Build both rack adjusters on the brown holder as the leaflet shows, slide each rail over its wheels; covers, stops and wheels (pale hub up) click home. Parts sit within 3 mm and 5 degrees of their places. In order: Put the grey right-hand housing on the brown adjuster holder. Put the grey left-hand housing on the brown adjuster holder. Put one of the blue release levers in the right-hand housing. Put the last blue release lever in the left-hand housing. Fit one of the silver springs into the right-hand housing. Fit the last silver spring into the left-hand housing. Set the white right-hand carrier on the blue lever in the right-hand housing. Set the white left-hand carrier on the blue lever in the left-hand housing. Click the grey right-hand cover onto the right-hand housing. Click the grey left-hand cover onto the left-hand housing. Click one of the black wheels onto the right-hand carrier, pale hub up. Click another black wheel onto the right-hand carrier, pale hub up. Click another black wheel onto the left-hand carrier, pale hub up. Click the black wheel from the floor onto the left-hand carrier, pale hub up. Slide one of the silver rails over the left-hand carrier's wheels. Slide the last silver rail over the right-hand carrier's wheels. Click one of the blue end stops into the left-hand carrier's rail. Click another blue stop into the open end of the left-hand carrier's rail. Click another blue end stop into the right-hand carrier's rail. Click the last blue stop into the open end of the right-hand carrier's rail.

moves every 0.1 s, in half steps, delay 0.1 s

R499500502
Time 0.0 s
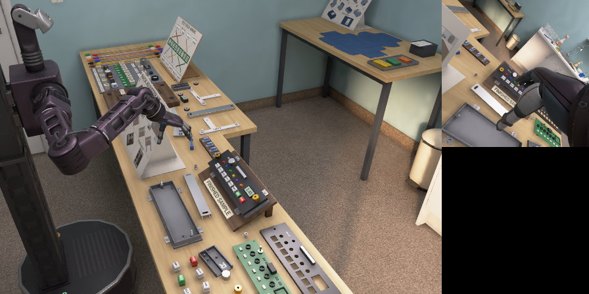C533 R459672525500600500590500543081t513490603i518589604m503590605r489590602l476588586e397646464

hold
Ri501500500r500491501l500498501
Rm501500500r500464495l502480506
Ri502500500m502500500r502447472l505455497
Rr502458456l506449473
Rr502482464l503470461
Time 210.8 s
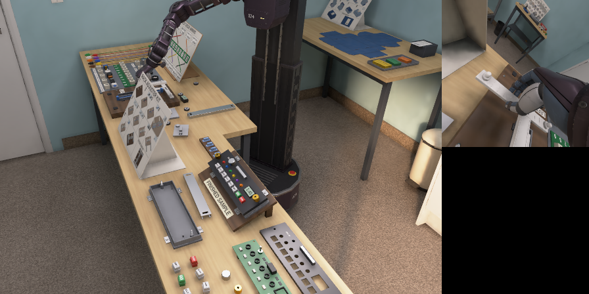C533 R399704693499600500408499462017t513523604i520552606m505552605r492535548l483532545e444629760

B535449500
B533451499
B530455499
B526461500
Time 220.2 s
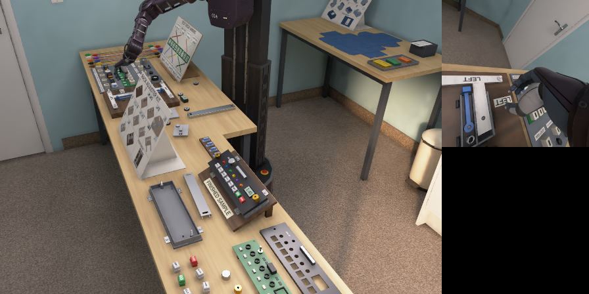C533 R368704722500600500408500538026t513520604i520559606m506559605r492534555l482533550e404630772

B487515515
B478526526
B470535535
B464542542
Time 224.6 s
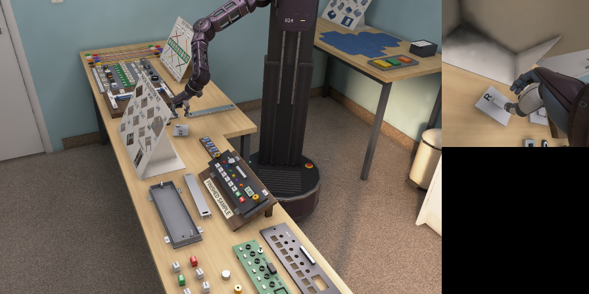C533 R453712635500600500400500497026t513520604i520559606m506559605r492534555l482533550e480634696

hold
R502500501500500500500
hold
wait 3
R499512502
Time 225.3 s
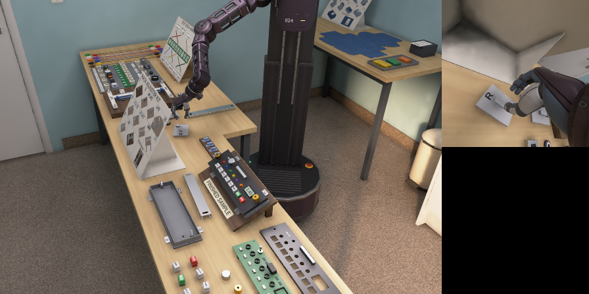C533 R453713636500600500400500497026t513520604i520559606m506559605r492534555l482533550e480635696

R497530503500502500500
R497546505
R499552502
R499548502
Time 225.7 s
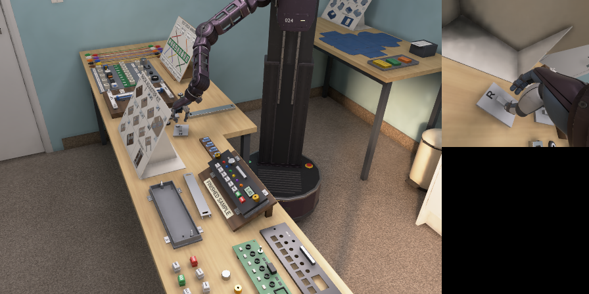C533 R452720636500600500400500498026t513520604i520559606m506559605r492534555l482533550e484640693

R501538502
R502524501
R502514501
hold
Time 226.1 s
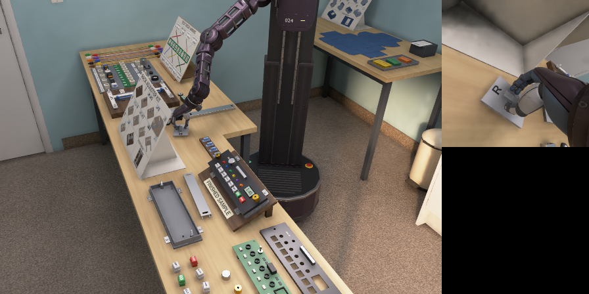C533 R452727636500600500400500498026t513520604i520559606m506559605r492534555l482533550e488644691

hold
hold
Rt500505500i500494500m500495500
hold
Rt500505500i500493500m500495500
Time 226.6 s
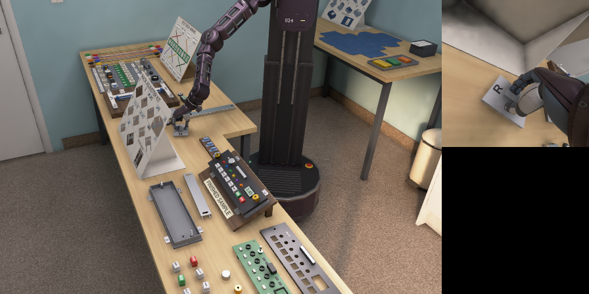C533 R452728636500600500400500498024t513521604i520557606m506558605r492534555l482533550e488644691

Rt500504500i500493500m500495500
Rt500504500i500493499m500495500
Rt499504500m500495500
Rt500499500i500499499m500494500
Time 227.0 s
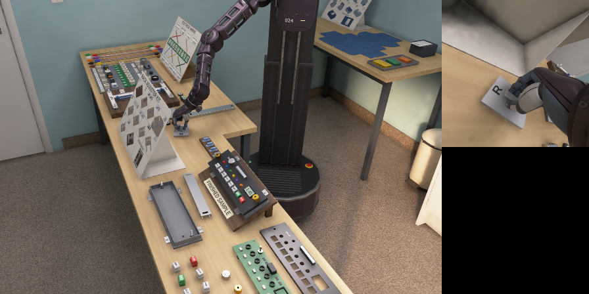C533 R452728636500600500400500498012t513526605i520549606m506550606r492534555l482533550e488644691

Rt500506499i499496499m500498499
Rt502515495i498492498m499495497r499500498l500500498
Rt503524491i498489496m499492495
Rt503524490i498488495m499490494r500500497l501500498
Ri497487495m499489495l501501498
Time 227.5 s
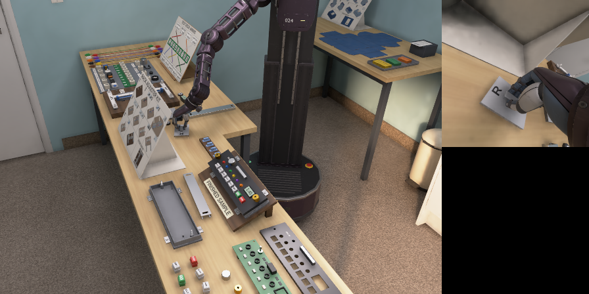C533 R452728636500600500400500498009t513527605i520548606m505549605r491534554l482533549e488644691

Rr500500498
Rr500500498l500500498
Rr500500498l500500498
hold
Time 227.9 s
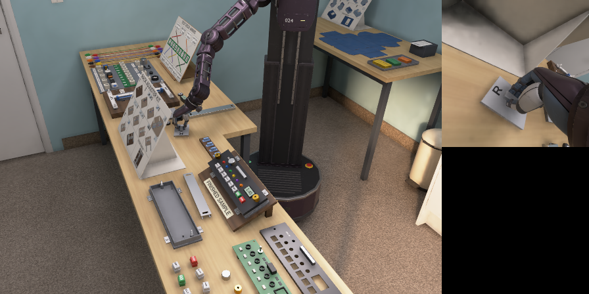C533 R452728636500600500400500498009t513527604i519548606m504549605r492534551l482534547e488644691

Rr500500498l500500498
Rl501498500
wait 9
R502476499
R504448501500498500500e466466518
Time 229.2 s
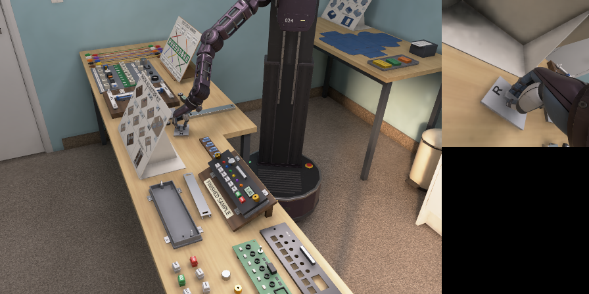C533 R452727636500600500400500498009t513527604i519548606m504548605r492534549l483532545e487643692

R508420500500492500500e452448530
R518404497500482500500e450442537
R533414491500466500500e457444539
R547436489500452500500
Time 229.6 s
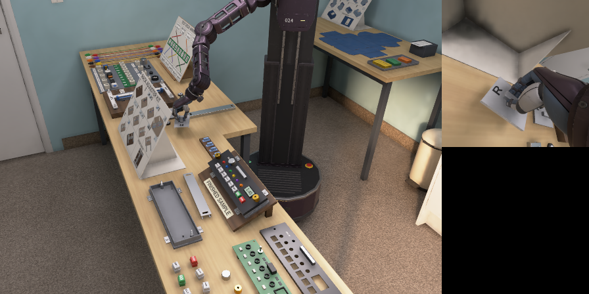C533 R454711636499600500401499488009t513527604i519548606m504548605r492534549l483532545e477632699

R551460488500444500500
R553476487499442498500
R552488485499442498500
R552494485501444498500
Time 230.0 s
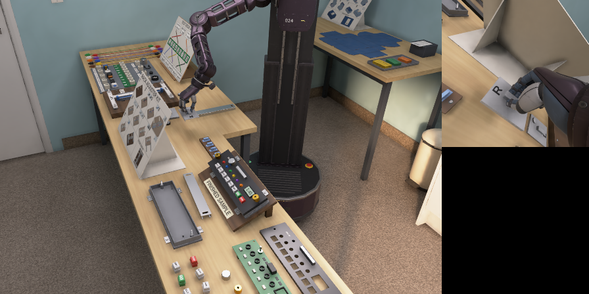C533 R463704633499600500410499456009t513527604i519548606m504548605r492534549l483532545e474627703

R550496486500444500500
R553496487500444500500
R553498487500444500500
R550498486499444498500
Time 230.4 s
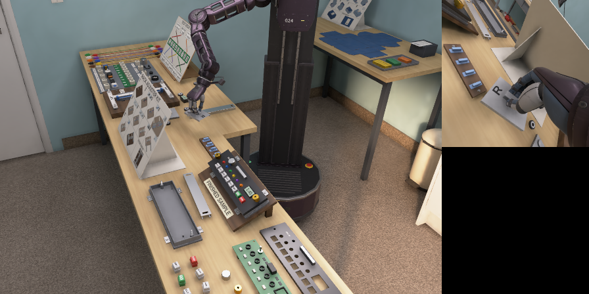C533 R475703630500600500439500420009t513527604i519548606m504548605r492534549l483532545e473625705

R550496486499444498500
R550496486499446498500
R553498487500446500500
R552496485500444500500e501490481
